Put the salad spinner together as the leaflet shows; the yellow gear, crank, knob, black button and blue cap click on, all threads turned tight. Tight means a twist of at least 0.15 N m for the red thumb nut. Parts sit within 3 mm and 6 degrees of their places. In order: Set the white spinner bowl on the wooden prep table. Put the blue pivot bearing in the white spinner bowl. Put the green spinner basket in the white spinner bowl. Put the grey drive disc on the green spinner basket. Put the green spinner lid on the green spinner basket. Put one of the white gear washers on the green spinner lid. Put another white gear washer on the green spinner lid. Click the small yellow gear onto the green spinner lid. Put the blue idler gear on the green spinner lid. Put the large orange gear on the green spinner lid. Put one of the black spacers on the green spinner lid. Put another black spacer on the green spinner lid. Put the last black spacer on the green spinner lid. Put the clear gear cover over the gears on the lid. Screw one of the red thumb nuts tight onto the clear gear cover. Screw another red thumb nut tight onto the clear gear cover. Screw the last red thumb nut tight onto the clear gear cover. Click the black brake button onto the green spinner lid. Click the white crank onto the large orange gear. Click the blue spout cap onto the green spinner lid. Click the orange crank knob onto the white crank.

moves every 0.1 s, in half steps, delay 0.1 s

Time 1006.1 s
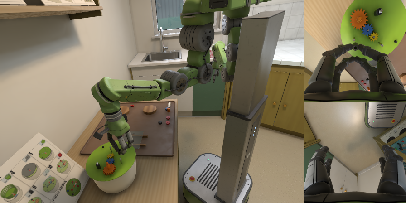C529 R619635572500600500429500430126t518426647i518574647m482574647r482426647e615600500 L457611369500600500424500564009t518513646i518487646m482493646r482505646e515566416

L504500498
hold
hold
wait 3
L502498504
hold
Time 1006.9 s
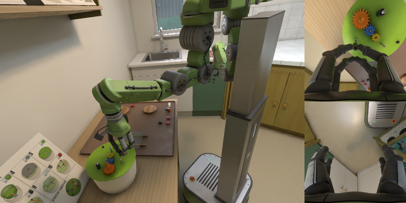C529 R619635572500600500429500430126t518426647i518574647m482574647r482426647e615600500 L458611368500600500423500564009t518513646i518487646m482493646r482505646e516566415

hold
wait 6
L501498498
L498500496
L495502494
L495504494
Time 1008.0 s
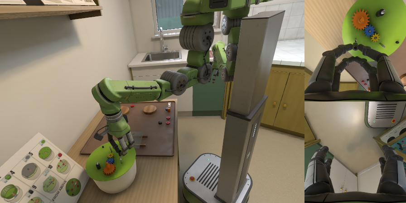C529 R619635572500600500429500430126t518426647i518574647m482574647r482426647e615600500 L457611368500600500423500564009t518513646i518487646m482493646r482505646e516566415

L496504495
L500506497
L503506500
L502508501
L502508501
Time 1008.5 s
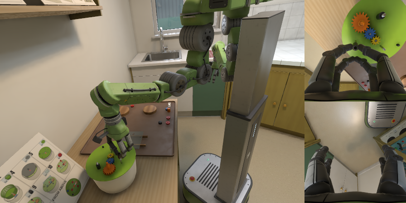C529 R619635572500600500429500430126t518426647i518574647m482574647r482426647e615600500 L456613367500600500423500564009t518513646i518487646m482493646r482505646e515567414

L502510501
L503510500
L503510500
L502508501
L502508501
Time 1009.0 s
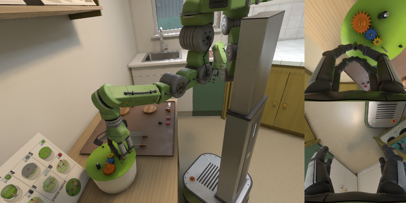C529 R619635572500600500429500430126t518426647i518574647m482574647r482426647e615600500 L456616367500600500423500564009t518513646i518487646m482493646r482505646e515569414

L502510501
L502510501
L502510501
L502508501
L503508500
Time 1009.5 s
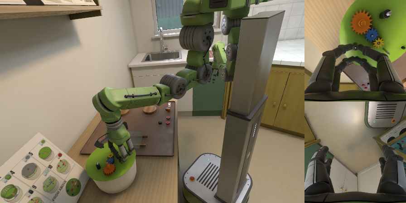C529 R619635572500600500429500430126t518426647i518574647m482574647r482426647e615600500 L456619367500600500423500564009t518513646i518487646m482493646r482505646e515570415

L503510500
L503510500
L502510501
L502508501
L502506501
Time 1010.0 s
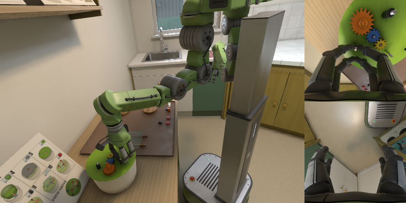C529 R619635572500600500429500430126t518426647i518574647m482574647r482426647e615600500 L456621367500600500423500564009t518513646i518487646m482493646r482505646e515572415

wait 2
Lt500495498i500507497m500507497r500493497
Lt500499499i500502499m500502499r500498499
Lt500501500i500499500m500499500r500501500
Lt500501500i500499500m500499500r500501500
Lt500502500i500498500m500498500r500502500
Lt500503500i500498500m500498500r500502500
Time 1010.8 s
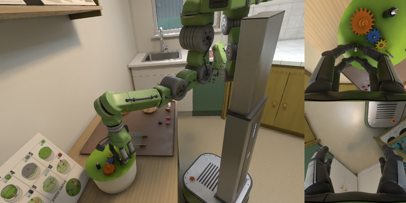C529 R619635572500600500429500430126t518426647i518574647m482574647r482426647e615600500 L456622367500600500423500564013t518515646i518485646m482491646r482507646e515572415

Lt500505500i500495500m500492500r500508500
Lt500503500i500496500m500492500r500510500
Lt500501500i500499500
Lr500505500
L503494500
L503484500m500499500
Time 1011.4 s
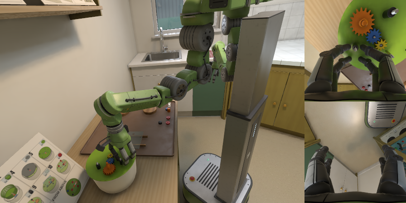C529 R619635572500600500429500430126t518426647i518574647m482574647r482426647e615600500 L456622367500600500423500564020t518518646i518482646m482483646r482517646e515572415

L502472501
L502460501
L503460502i500499500
L502474501
hold
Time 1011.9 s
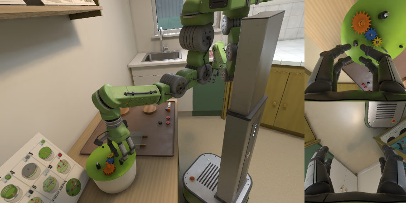C529 R619635572500600500429500430126t518426647i518574647m482574647r482426647e615600500 L456615367500600500423500564020t518518646i518482646m482482646r482518646e515569415

hold
B501499499
B507492494
B517480486
B528468477
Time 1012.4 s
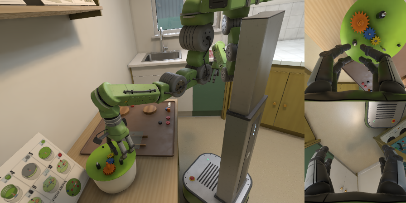C529 R619634572500600500428500430126t518426647i518574647m482574647r482426647e615600501 L456614368500600500424500565021t518518646i518482646m482482646r482518646e514568416

B534460471
B538455469
B537456470
B532462473
B523472479
